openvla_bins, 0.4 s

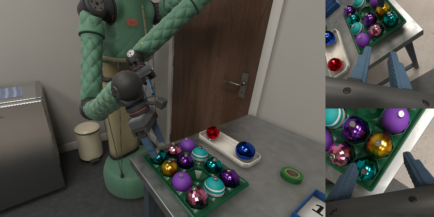R -17 118 577, 41 87 27, -23 38 -90, 74. L -60 -58 765, 33 85 -42, -84 46 28, 28. Camera 454, 2 -92 -40

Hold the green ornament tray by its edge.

131 128 128 129 126 129 171 132 174 111 125 185 117 56
